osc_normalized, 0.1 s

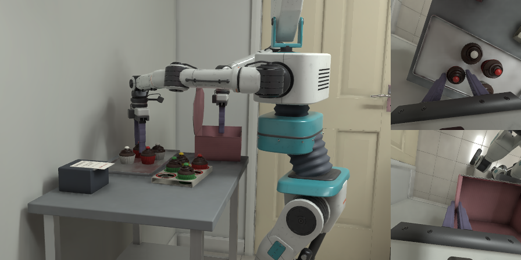R 423 -241 79, 1 0 -100, -36 93 0, 9. L 619 113 41, 0 -1 -100, -74 67 0, 62. Base. Camera -401 1574 418, 46 -87 -17, -88 -47 1

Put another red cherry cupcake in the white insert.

[0.000, 0.000, 0.000, 0.000, 0.000, 0.000, 0.90, 0.001, -0.001, -0.006, 0.004, 0.006, 0.000, 0.08, 0.000, 0.000, 0.000]
